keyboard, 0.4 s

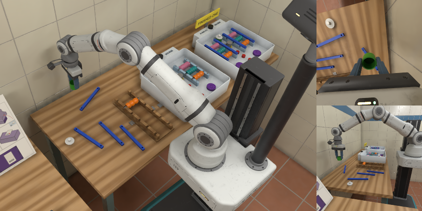R -324 1095 1082, 0 100 -1, -62 0 79, 41. Base. Camera 1255, 5 75 66, 100 -7 0

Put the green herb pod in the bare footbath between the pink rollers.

> d84 r3 w43 q1 x10
